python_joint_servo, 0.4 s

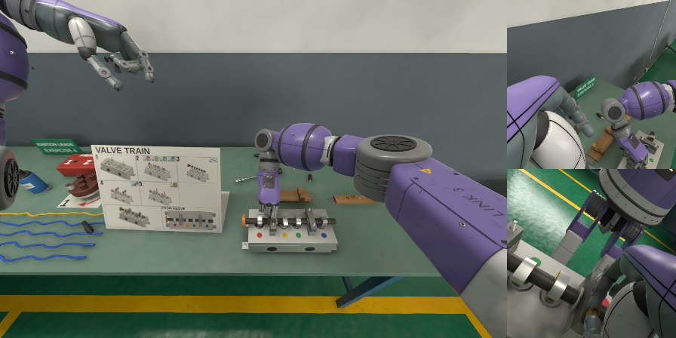R joints 93 12 -101 57 118 -99 -131, 427 -55 108, -5 0 -100, -100 8 5, 0, tips 17 36 106, 20 56 108, 7 44 68, -10 41 60. L joints 90 41 -20 73 102 -111 13, 461 224 489, -40 -49 -77, -77 64 0, 25, tips 15 -19 125, 15 -75 125, 6 -43 74, -10 -40 66. Torso joints 514. Base. Head 0 42. Camera 116 0 576, 74 0 -67, 0 -100 0
right.servo_j([1.616, 0.205, -1.770, 0.993, 2.067, -1.730, -2.291])
right.gripper.move(0.000)
right.move_thumb(0.017, 0.036, 0.106)
right.move_index(0.020, 0.056, 0.108)
right.move_middle(0.007, 0.044, 0.068)
right.move_ring(-0.010, 0.041, 0.060)
left.servo_j([1.576, 0.711, -0.347, 1.269, 1.786, -1.929, 0.225])
left.gripper.move(0.025)
left.move_thumb(0.015, -0.019, 0.125)
left.move_index(0.015, -0.075, 0.125)
left.move_middle(0.006, -0.043, 0.074)
left.move_ring(-0.010, -0.040, 0.066)
torso.move(0.514)
base.move(0.000, 0.000, 0.000)
head.move(-0.001, 0.739)

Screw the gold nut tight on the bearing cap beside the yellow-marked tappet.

right.servo_j([1.573, 0.493, -1.683, 1.287, 2.148, -1.295, -1.652])
right.move_thumb(0.018, 0.044, 0.102)
right.move_index(0.021, 0.047, 0.103)
right.move_middle(0.007, 0.044, 0.064)
right.move_ring(-0.010, 0.042, 0.056)
left.move_middle(0.006, -0.043, 0.075)
head.move(-0.002, 0.738)
